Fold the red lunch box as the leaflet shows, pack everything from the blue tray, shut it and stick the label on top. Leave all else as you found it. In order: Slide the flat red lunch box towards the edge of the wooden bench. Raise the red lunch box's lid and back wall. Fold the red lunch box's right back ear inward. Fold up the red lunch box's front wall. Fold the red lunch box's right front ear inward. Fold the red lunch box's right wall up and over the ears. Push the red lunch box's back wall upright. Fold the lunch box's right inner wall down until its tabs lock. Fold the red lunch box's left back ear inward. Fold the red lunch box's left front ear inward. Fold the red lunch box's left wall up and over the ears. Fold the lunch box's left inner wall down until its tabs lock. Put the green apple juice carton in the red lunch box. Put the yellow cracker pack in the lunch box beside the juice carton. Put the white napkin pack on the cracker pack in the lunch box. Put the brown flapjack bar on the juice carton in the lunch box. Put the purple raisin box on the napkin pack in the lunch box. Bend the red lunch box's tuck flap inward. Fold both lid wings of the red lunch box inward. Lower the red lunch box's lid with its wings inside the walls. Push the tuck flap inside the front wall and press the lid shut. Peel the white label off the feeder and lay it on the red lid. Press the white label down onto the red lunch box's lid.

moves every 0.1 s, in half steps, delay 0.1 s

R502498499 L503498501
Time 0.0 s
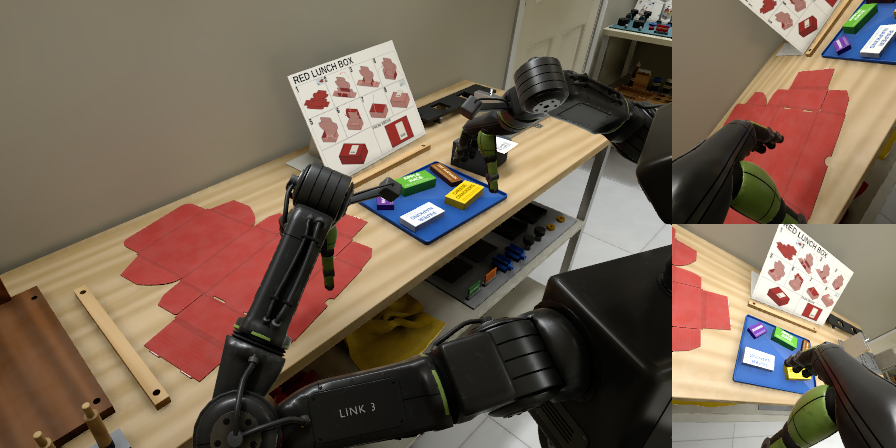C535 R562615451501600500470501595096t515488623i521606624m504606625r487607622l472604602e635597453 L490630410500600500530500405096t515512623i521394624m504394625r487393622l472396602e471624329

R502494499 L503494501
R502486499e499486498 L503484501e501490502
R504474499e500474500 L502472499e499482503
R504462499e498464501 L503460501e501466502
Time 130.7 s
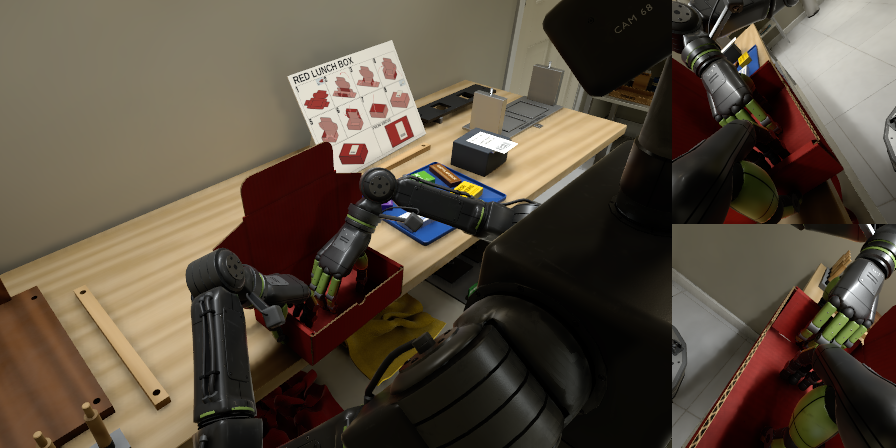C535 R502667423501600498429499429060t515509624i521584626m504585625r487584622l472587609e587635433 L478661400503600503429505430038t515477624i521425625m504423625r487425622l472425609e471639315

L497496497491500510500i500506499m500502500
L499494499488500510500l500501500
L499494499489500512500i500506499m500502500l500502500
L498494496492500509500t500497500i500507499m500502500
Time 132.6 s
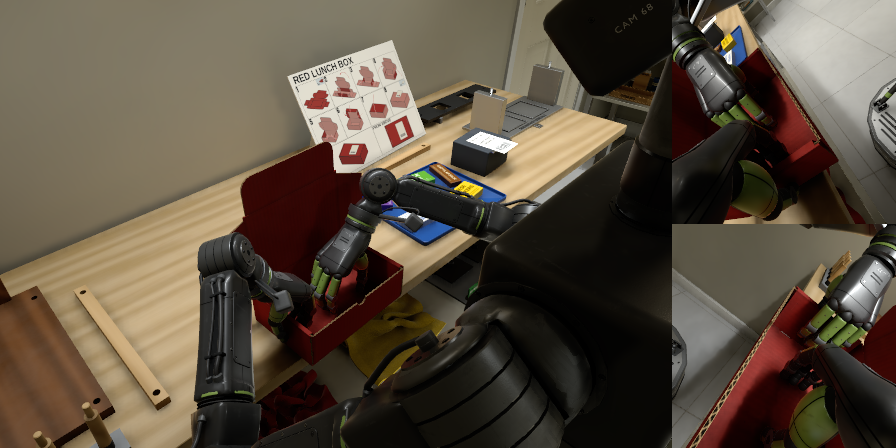C535 R502667423501600498429499429061t515509623i520584625m504585625r487584622l472587609e587635433 L476661399493600494429491430025t516469623i521430625m504429625r487427621l472432609e469636319

Lt500495498i500506499
L498502496t500494498
Rm500499501 L498496496t500493498i500507499m500503500
L497492497t501492498
L499490499t501491497i500509498m500505499r500501500l501501500
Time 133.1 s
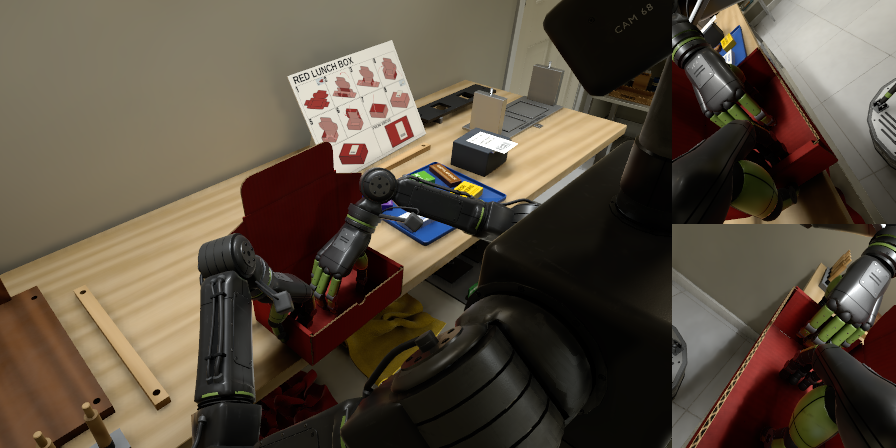C535 R502667423502600498429500429060t515509624i521584626m504585625r487584622l472587609e587635433 L476661399493600493429490430024t515467623i521430625m504429625r487427621l472432609e469636319

L500490497499500501500t501490497i500511497l501502500
L501492499t501490497m500506499
Lt501489497i500511498r500501500l500501500
Lt501488496i499511497m500506498
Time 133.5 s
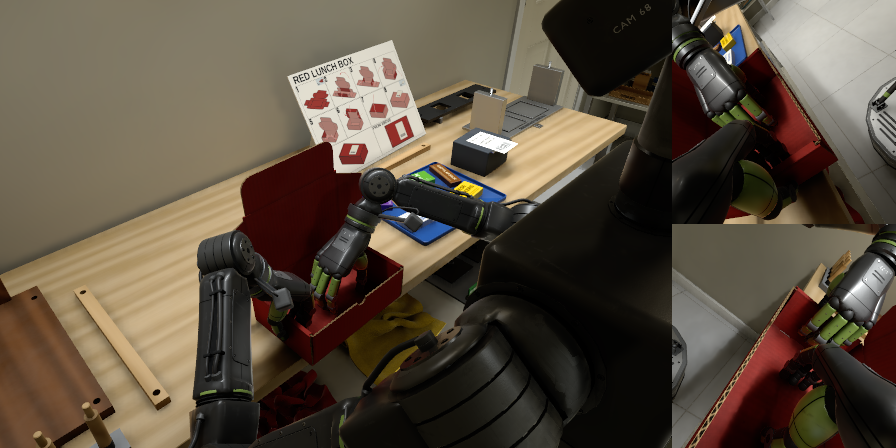C535 R501667423502600498429500429061t515509624i521584626m504584625r487584622l472587609e587635433 L476660399493599493430490430021t516466623i521431625m504430625r487428621l473434609e469635319

Lt501486495i499512497m500506498r500502500l500501500
Lt501484495i499513497m500507498
Lt502483494i500514497
Rt499500501 Lt502482494m500507498r500502500
L500502500t502481493i500516496m501509497l500501500
L500510500t502480492r500502500
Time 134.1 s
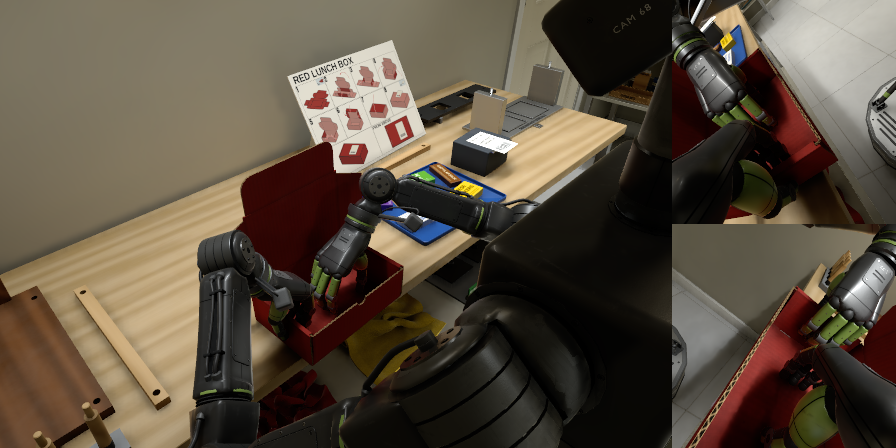C535 R501666423502600498429500429060t515509625i521584626m504584625r487584622l472587609e587635433 L476660399493599493429490430020t516465623i521431626m504431625r487431621l473435609e469635319

Rt499500500 L501518499t502478491i499517495r500502500
L500524497
L497526494t502476490i499517495m500509498r500502500
L495526493t502475490i499517495m500509498r500502500
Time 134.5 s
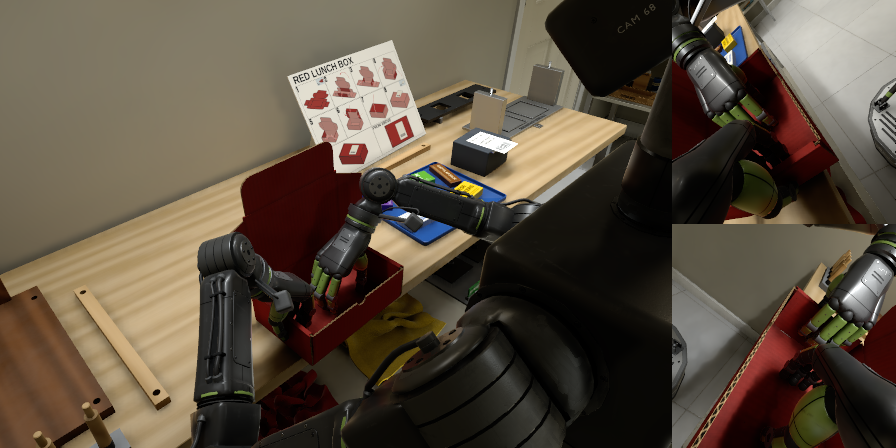C535 R502666423501600498429500429060t515509625i521584626m504585625r487584622l472587609e587635433 L476660399493600494429491430019t516466623i521433625m504432625r487433621l473436609e469636318

L494522492t503474489i499518495r500503500
L494518492t503473488i499519494
Rt500499500 L494514492t503472487m500510497r501504499
Rm500498500 L492510490
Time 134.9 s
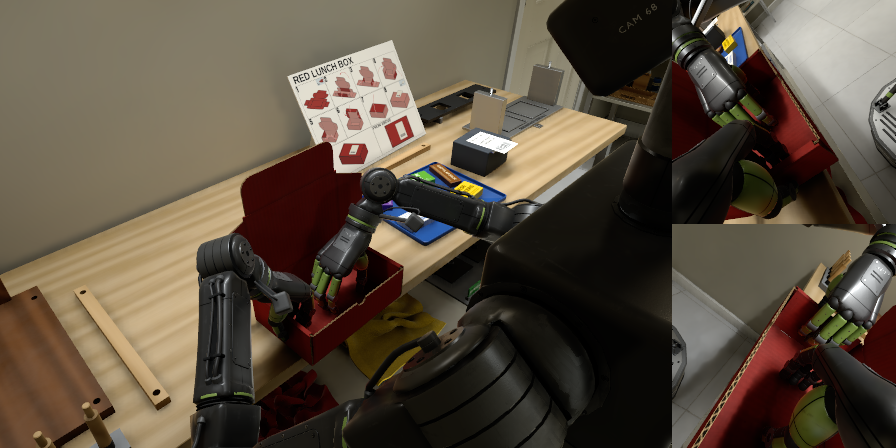C535 R502666423501600498429500429060t515510625i521584626m504585626r487584622l472587609e587635433 L476660399493600495429491430019t516466623i521432625m504431625r487433621l473436609e469636318

L494504492t503471486i499521493m500511496
Rt500499500m500498500 L494500492
L497496494t504472487i499521493r500504499
L501494499t504473487i499521493m500510497r500504499l500502500
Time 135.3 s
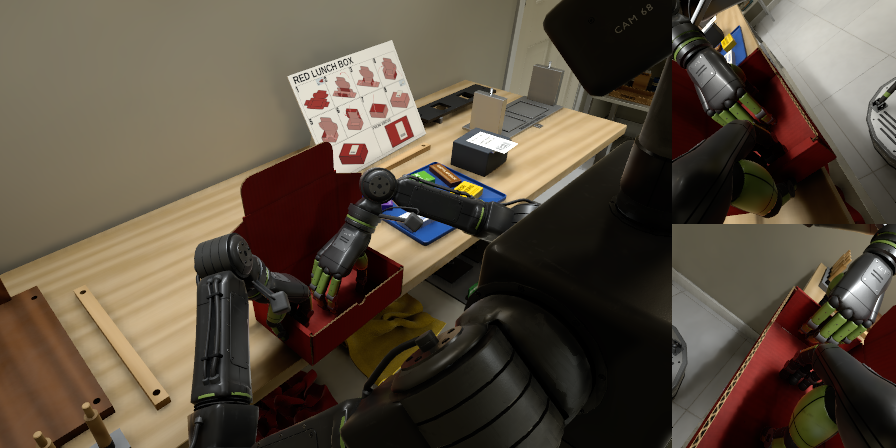C535 R502667423502600498429500429060t515509624i521584626m504585625r487584622l472587609e587635433 L475660398493600493429490430011t516461621i521435625m504434624r488435621l473436609e468636318

Rm500499501 Lt504476487i499519493m500508498
Lt504474485i499521492m501509497l500503500
Ri499500500 Lt504472485m501509497r500502500
Lt504471484i498521492l500502500
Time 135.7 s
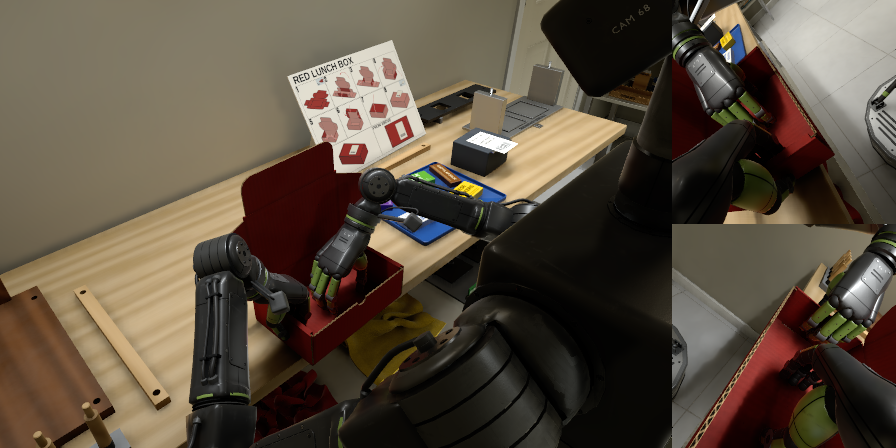C535 R501667423502600498429500429061t515508624i521584625m504584625r487584622l472587609e587635433 L475660397493599493430490430005t516458621i522439625m504438624r488438620l473438609e468635318

hold
Rt499501500m500500501 L504502501t504470483i497522491m500510496r500502500l500502500
Rt499502500 L509514502500498500500
Rm499500501 L509524502
Rm499501501 L510530501m500508497r500502499
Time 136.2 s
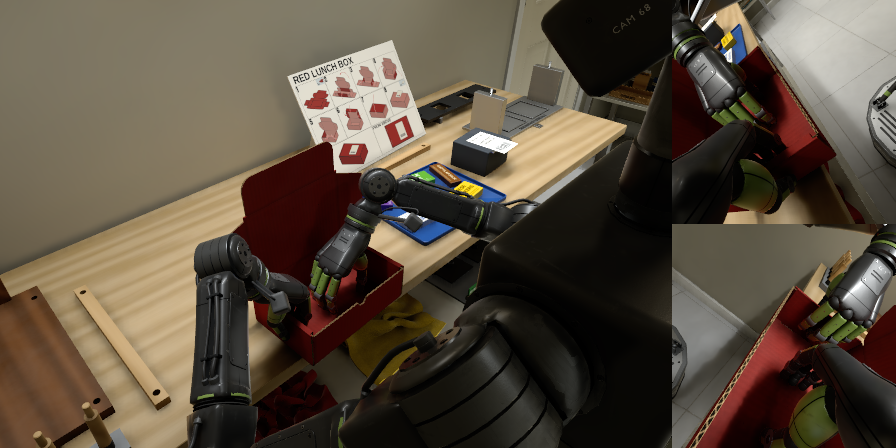C535 R501667423502600498429500429061t515508624i520584625m504584625r487584622l472587609e587635433 L475660398492600494431490429004t517459622i527442625m504440624r488439621l473441609e469636318

L508534500t503467481i493517492r500503499
Rt500503500 L507538498496500499500
Rm500501501 L506540497
L504536498
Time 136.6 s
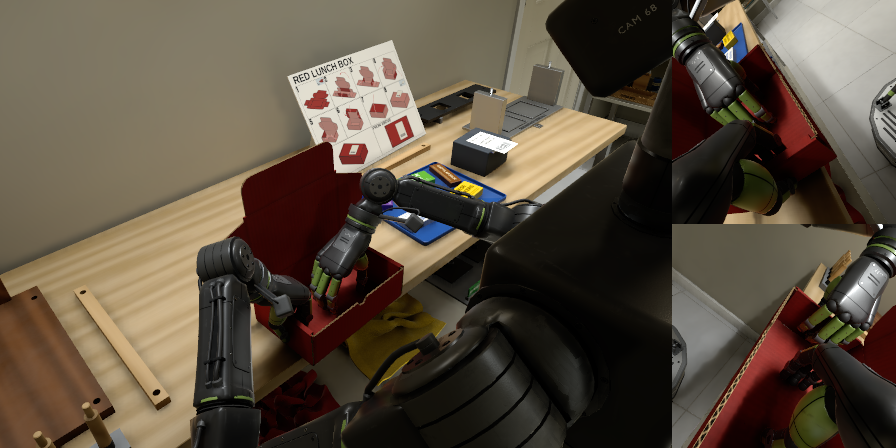C535 R502667423501600498429500429061t514508624i520584625m503584625r487584622l472587609e587635433 L476662398493600494431491428004t516461622i524443623m504442623r488441620l473441609e469636317

R504512501t501503500 L504530498
R503502503m501501501 L503522500
R500486506 L499514504
R493464510499502499500t501500500 L493506510497504500500
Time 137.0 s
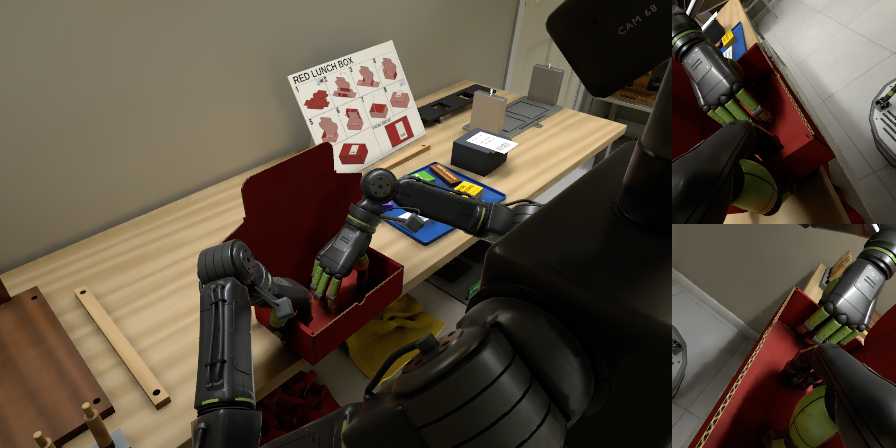C535 R502666423502600498429500429059t515510624i520584625m503585626r487584622l472587609e587635433 L476662398493600494431491428004t515461623i523443623m504442623r488441620l473441609e469637317

R485442516500504500500t500499500 L485502519
R480432522500506500500t500498500m500499499 L474504528499504501500
R476428527500506500500 L469504531499506501500
R474426528500506500500 L468504533499508501500i497517493m500507497r500503499l500502499
